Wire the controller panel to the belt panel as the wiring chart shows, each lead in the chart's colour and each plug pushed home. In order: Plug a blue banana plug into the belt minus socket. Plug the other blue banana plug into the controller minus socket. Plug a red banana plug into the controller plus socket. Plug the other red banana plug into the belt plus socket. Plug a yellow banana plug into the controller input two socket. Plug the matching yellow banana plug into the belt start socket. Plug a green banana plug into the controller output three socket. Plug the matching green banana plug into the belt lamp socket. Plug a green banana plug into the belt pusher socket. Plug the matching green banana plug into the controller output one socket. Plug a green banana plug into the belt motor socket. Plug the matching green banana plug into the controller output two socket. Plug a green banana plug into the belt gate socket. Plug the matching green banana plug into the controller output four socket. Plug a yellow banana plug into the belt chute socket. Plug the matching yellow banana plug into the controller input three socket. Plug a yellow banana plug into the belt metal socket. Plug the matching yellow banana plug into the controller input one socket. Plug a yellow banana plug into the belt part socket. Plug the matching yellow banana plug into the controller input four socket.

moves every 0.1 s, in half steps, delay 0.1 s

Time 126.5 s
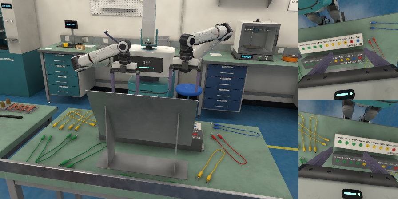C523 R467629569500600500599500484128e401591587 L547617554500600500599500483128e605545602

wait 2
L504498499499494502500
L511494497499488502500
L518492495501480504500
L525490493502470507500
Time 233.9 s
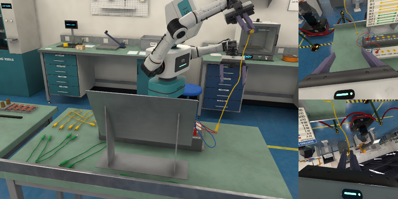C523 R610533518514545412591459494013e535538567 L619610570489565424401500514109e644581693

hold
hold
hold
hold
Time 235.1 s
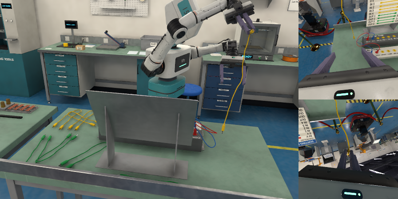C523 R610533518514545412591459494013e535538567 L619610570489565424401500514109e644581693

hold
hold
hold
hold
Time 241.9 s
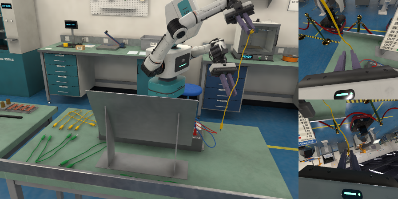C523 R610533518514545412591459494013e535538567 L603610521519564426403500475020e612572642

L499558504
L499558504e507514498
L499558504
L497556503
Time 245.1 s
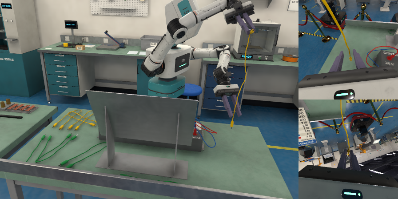C523 R610533518514545412591459494012e535538567 L615640528519564426403500475039e624584648

hold
hold
L494502498
L490506499
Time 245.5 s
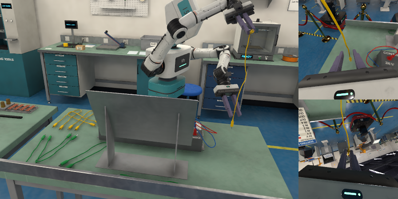C523 R610533518514545412591459494012e535538567 L614640527519564426403500475039e624584648

L489516501
L490528505
L493536508e501508498
L496538507
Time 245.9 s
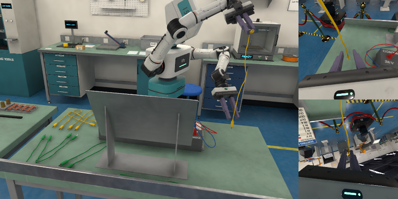C523 R610533518514545412591459494012e535538567 L612646528519564426403500475039e624585647

L496532507
L498522506
L501512502
hold
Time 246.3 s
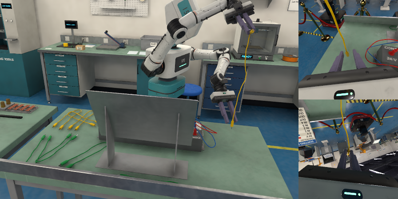C523 R610533518514545412591459494012e535538567 L612650529519564426403500475039e624588647

L500500500
L500498500502500501461
hold
L500500500500500500500
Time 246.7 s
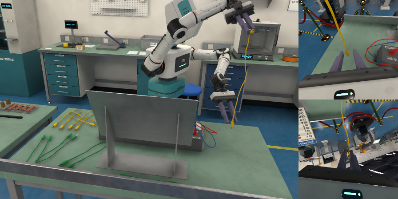C523 R610533518514545412591459494012e535538567 L612651529519565426403500475037e624588647

hold
hold
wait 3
R487504496 L515490505
R467508490 L535476510
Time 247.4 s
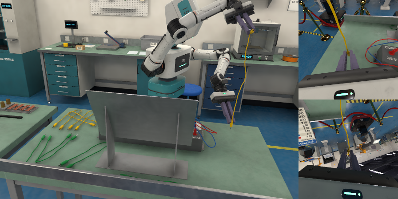C523 R610533518514545412591459494012e535538567 L612651529519564426403500475012e624588647

R441514483 L558458517
R419520476502500501500 L577444523
R410528474 L586438525
R414540475 L584438525
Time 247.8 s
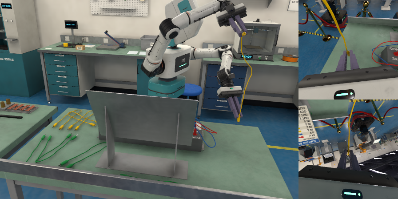C523 R599536514515544412591459494012e522538559 L624642533519564426403500475012e629584654

R430564477 L572446523
R445588480 L557454519
R458604481 L544462515
R463614483e456544460 L537464515e505484518
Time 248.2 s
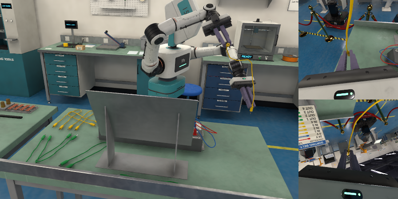C523 R582553509515544412591459494012e503547544 L640629539519564426403500475012e635580664

R467618486e461544463 L533464514
R469616487e466548465 L531466515
R472606488504504493500e474546469 L518474524500502500500
R478592491506510485500 L500486535502506499500
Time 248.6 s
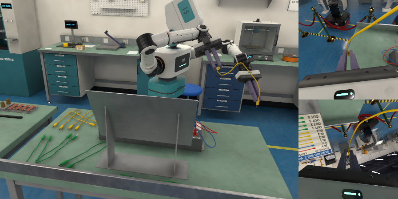C523 R575575506514545412591459494012e496555538 L647623542519564426403500475012e636577667

R488568499508518471500 L470504554504512499500
R497550503512526460500 L444524571506518500500
R502538507514530452500 L429532577507520498500
R504534507513530450500 L427534577507520498500
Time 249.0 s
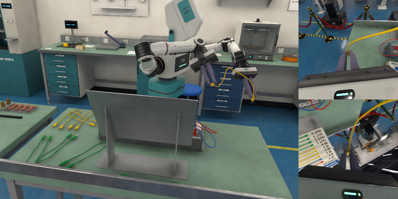C523 R572592505512548413576439477012e496562533 L639624555513566426401502485012e641575681

R504532507513532448500 L441528560506516500500
R506532508513532448500 L462520539504510501500
R506534508513534450500 L480510517504506501500
R504534507511534449500e513502500 L493504504
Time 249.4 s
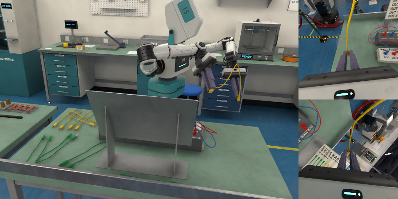C523 R573599507511552415539419455013e499566531 L628629566506568427400503495012e642576688

R504534507511534449500e509492505
R504532507511534449500e510500501 L500500500
R506532508513536450500
R507534506512536451500
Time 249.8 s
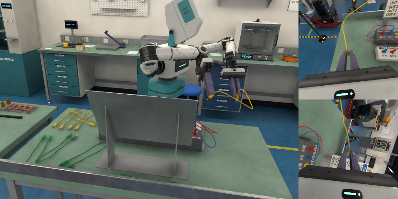C523 R574606508509555417499416445013e500565531 L628629566505569428400503496012e642576687

R505532506510536451500
R504532507510538451500e513506498
R504532509510538451500e513494504
R506532508510538453500e515502500
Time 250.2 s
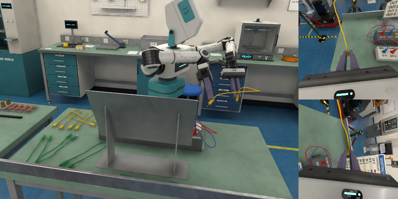C523 R575614510507559420449433446013e504567530 L628629566505569428400503496012e642576687

R504534507510540453500e514512496
R504534507510540453500
R504532507508540452500
R504532507508542452500
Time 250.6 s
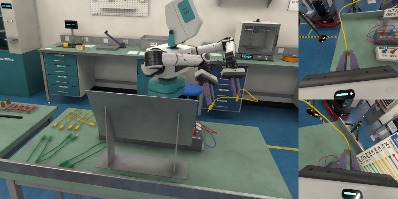C523 R576620512505563422419457460013e506570530 L628629566505569428400503496012e642576687

R504532507509540455500
R504530507507538460500
R505522506505528470500e510500501
R503514503504518480500e505486506 Le498494501
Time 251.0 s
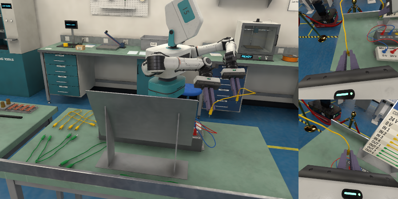C523 R577628513503566425401492489013e510574528 L628629566505569428400503496012e642576687

R501506502503510488500e501488504
hold
hold
hold
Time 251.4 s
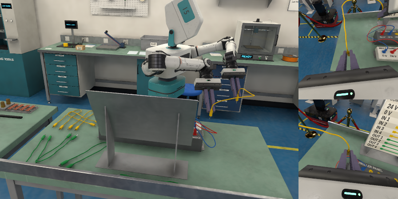C523 R577629514503567426400500496013e510572529 L628629566505569428400503496012e642575687

hold
R498500499
hold
B499500499
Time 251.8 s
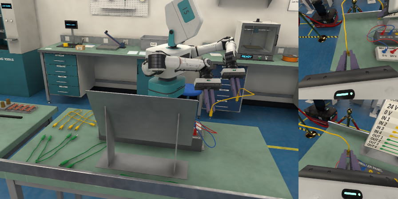C523 R577629514503567426400499495013e510572529 L628629566505569428400503496012e642575687

B491500491
B476501476
L494496500 B461501461
R491496504 B451502452
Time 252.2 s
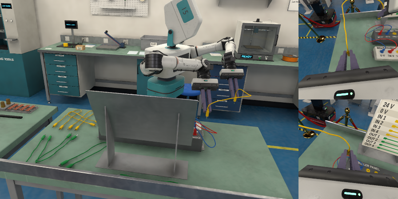C523 R570630514500567426400499499013e502572532 L622630565502569428400503499012e639575686

B449502450
B454502455
B466501466
B482501482
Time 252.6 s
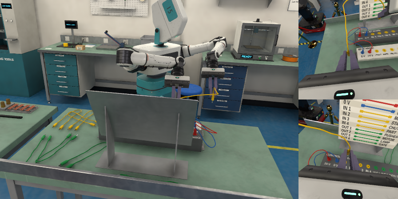C523 R530629523490567426401500513013e467572550 L589629566493569428401503513012e625575682

R506502495499502502500
R507502496 L507504498
R504502499 L504502499499500502500
hold
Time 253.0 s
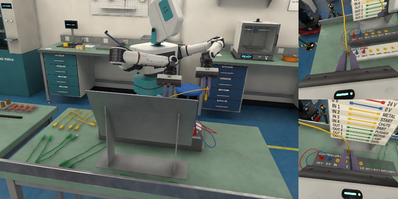C523 R523629525487567426401499517013e461572554 L584629566490569428401503516012e622575682

hold
hold
hold
hold
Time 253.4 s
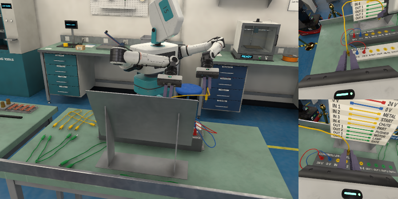C523 R523629525487567426401499517013e461572554 L584629566490569428401503516012e623575682

hold
hold
R500502500
R500516500 L500506500
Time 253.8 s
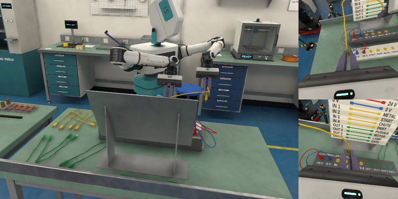C523 R523629526487567426401499517013e461572554 L584629566490569428401503516012e623575682

R500536500 L500512500
R499558498 L500516500
R499576498 L500514500
R500574500 L500508500
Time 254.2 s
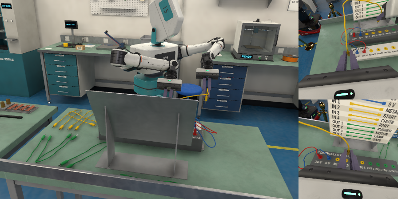C523 R523639525487566426401499517013e463577552 L584632566490569428401503516012e623577682

R500562500e516520494
R500546500
R499532502
R500518500
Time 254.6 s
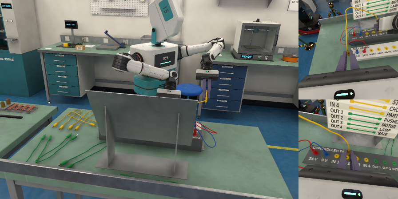C523 R523650525487566426401499517013e465580551 L584632566490569428401503516012e623577682

R500506500
hold
hold
R500500500
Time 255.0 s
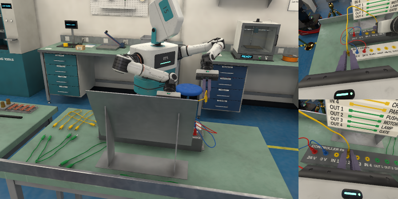C523 R523653525487566426401499517013e466581551 L584632566490569428401503516012e623577682

hold
hold
hold
hold
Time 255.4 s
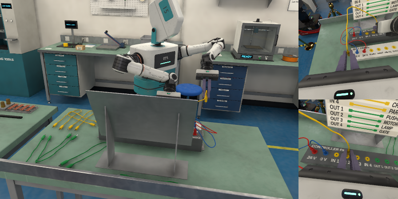C523 R523653525487566426401499517013e466582551 L584632566490569428401503516012e623577682

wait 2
R502502501
R502504501
R502506501
R502506501
R500508500
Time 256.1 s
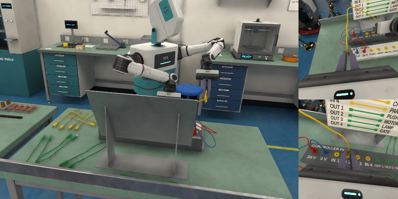C523 R523654525487567426401499517013e466582551 L584632566490569428401503516012e623577682

R500510500
R500512500
R500512500
R500512500
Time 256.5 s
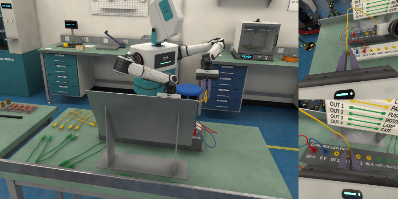C523 R524656525487566426401499517013e467583551 L584632566490569428401503516012e623577682

R498514499
R498516499
R498514499
R498518499
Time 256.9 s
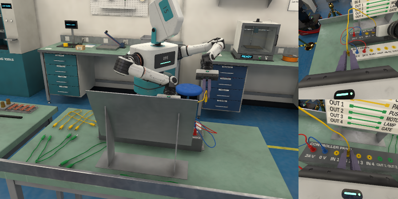C523 R523657526487566426401500517013e467584550 L584632567490569428401503516012e623577682

R498522499
R499524498
R498522499
R498526499
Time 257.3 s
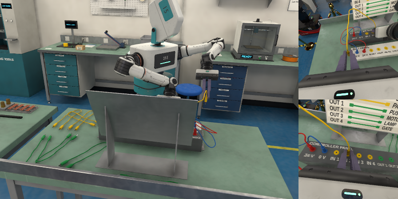C523 R523659526487565425401500517013e468585550 L583632567490569428401503516012e623577682

R501502498502500501500
hold
hold
hold
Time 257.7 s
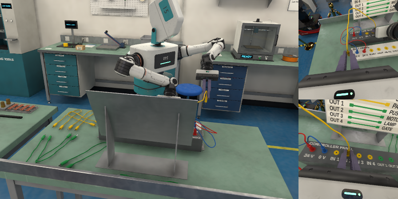C523 R524659525486565425401499517012e469585550 L584632566490569428401503516012e623577682

hold
hold
R500500500
hold
hold
hold
R500500500500500500515
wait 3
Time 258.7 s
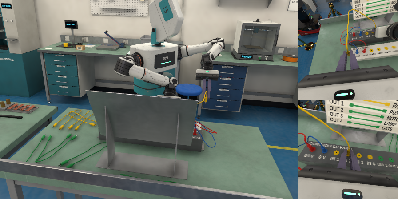C523 R523659525487565425401499517014e468585550 L584632566490569428401503516012e623577682

hold
hold
hold
R501498504504500499500
R502492513513500500500
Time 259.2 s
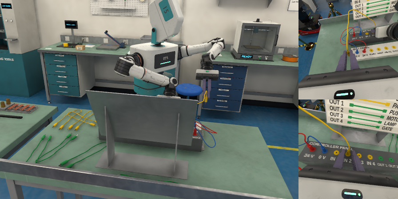C523 R523659525487565425401499517027e468585550 L584632566490569428401503516012e623577682

R506480529522500496500 L488500497
R508470542531500494500 L471502493
R510462553540500493500 L441504487
R511458562546500491500 L416504482
